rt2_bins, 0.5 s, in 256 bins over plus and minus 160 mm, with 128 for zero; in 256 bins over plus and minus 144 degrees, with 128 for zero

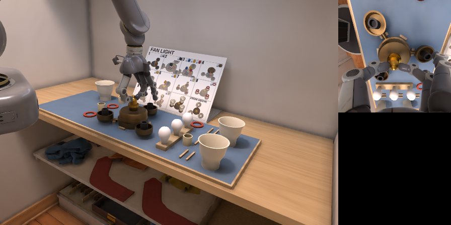R 529 154 114, 0 0 -100, 95 31 0, 20, tips 0 -24 158, 30 103 172, 0 19 160, -30 95 176. Base. Camera 77 -646 440, 57 73 -38, 80 -60 6

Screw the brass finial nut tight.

0 127 126 128 128 128 72 246 128 128 128 128 123 130 128 128 128 128 128 128 128 128 128
